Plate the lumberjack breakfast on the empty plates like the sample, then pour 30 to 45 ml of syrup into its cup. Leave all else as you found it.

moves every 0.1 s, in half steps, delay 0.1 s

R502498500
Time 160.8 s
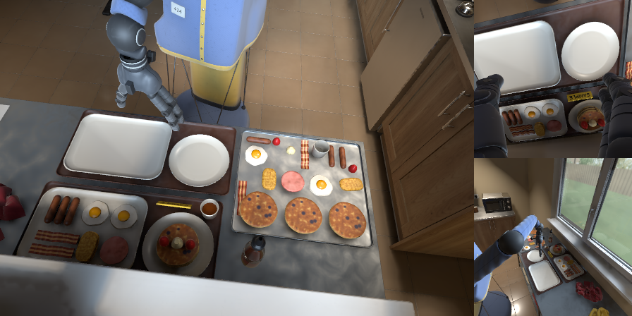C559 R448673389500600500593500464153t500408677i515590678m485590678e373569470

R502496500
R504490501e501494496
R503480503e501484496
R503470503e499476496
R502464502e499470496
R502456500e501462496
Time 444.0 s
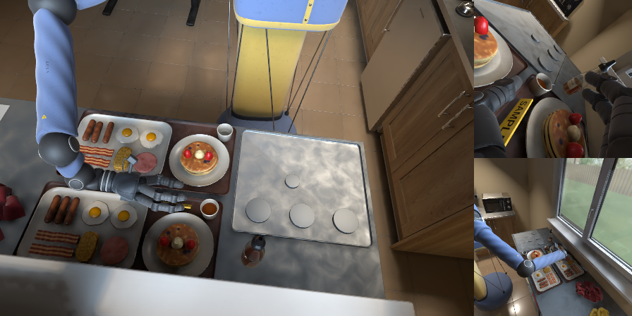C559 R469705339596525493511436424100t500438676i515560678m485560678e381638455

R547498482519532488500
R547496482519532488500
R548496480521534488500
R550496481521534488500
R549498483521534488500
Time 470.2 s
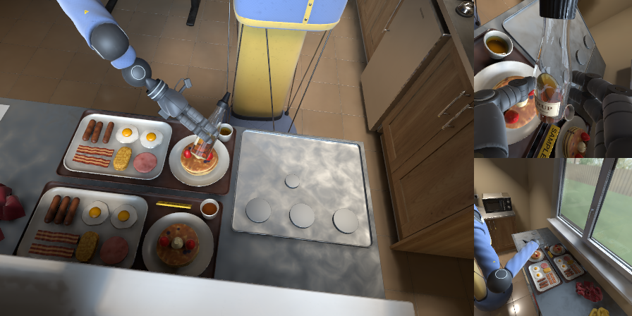C559 R488693386571566474532437429052t500461676i515535678m485536678e364615495

hold
R502496502
hold
hold
R518494465502512498500
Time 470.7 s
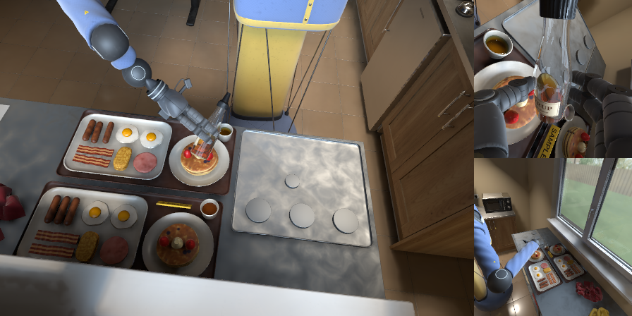C559 R489693385571566474532437429052t500461676i515535678m485536678e364616495

R534494426505526495500e517552455
R543494403508532494500e525566438
R544494399508534494500
R546492398508536494500
R544492399506536491500
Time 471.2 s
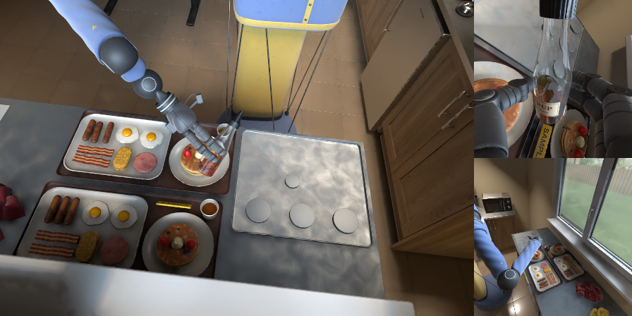C559 R496693367567564463514440421052t500461676i515535678m485536678e369629482

R544492399507536489500
R543492401509536488500
R543494403510536484500
R540494409509534479500
R535494420510530476500e540546458
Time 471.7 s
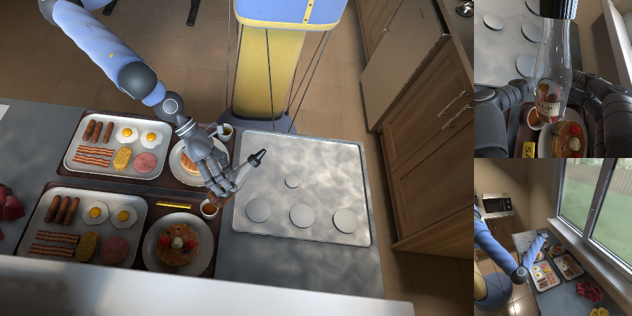C559 R507692340560561449482448417052t500461676i515535678m485536678e381647464

R531494427508526473500e539542466
R527494434509524471500e536544477
R526496440509524469500e536548486
R523496446508522467500e532548493
R523500452506518466500e531550499
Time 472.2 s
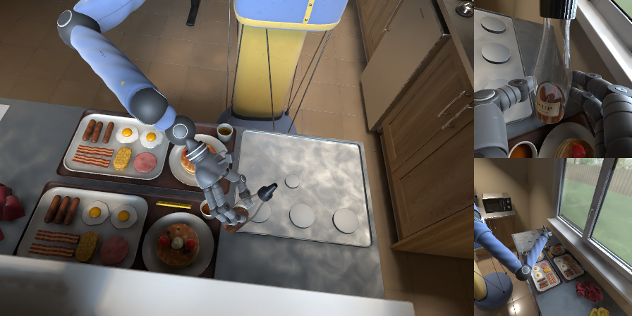C559 R514692320561552440452464420052t500461676i515535678m485536678e392659455

R519502453504518466500e534552502
R521506454504518466500
R521512455504518464500
R520524457502516466500
R517550463501514469500
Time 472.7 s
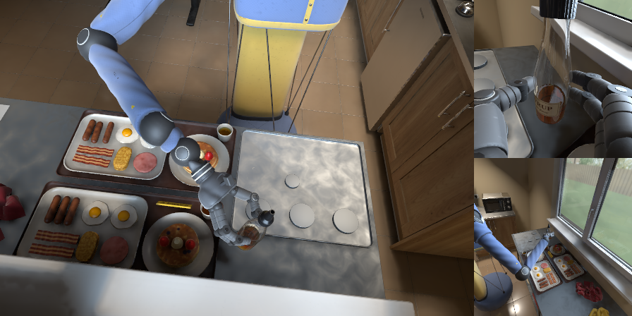C559 R520693307565536433433487427052t500461676i515535678m485536678e401673454

R515574473500512475500
R507576485499508487500e537548517
R505564497499504496500e522528511
R502544502e513516507
R503532505e509512506
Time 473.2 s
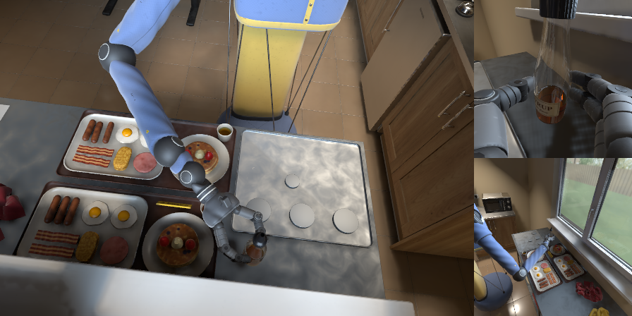C559 R522710300565525428426500433052t500461676i515535678m485536678e412686458

R502516502
R502506500
hold
R502498502t500517496i500486496m500488497
Rt500506499i500495499m500496499
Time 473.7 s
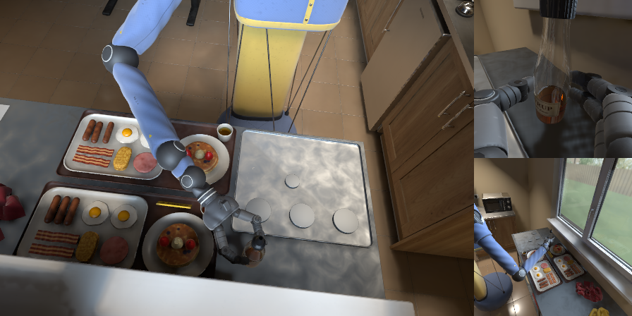C559 R522715300565524428426500433052t500461676i515535678m485536678e413688459

Rt500499500i500501500m500501500
Rt500498500i500502500m500502500
Rt500497500i500503500m500503500
Rt500496500i500504500m500504500
Rt500488500i500513500m500511500
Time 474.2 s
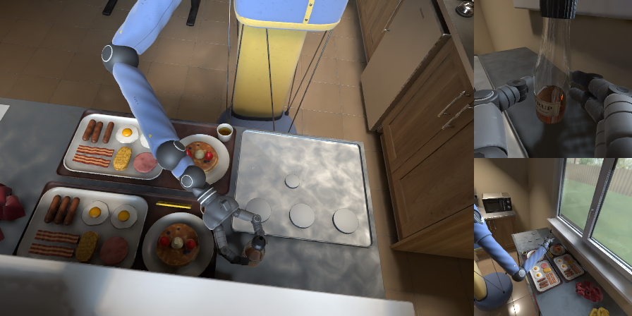C559 R522715301565525428426500433057t500459677i515538678m485539678e413688459

Rt500488500i500514500m500513500
hold
hold
hold
hold
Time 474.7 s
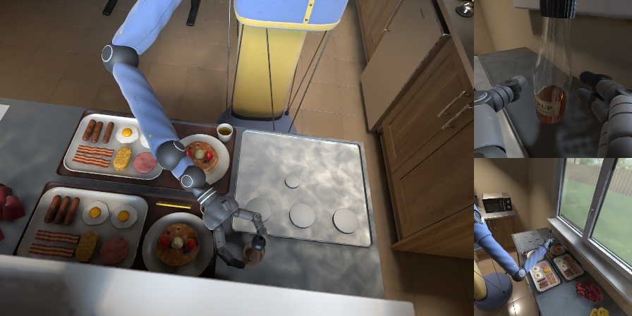C559 R522715301565525428426500433084t500446677i515552678m485552678e413688459

hold
hold
hold
hold
R502496502
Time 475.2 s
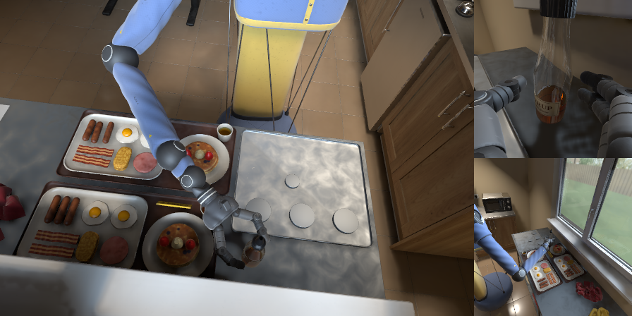C559 R522715301565525428426500433084t500446677i515553678m485552678e413688459

hold
hold
R485490519t500496500i500504500m500504500
R466480539t500488500i500513500m500513500
R447470560t500488500
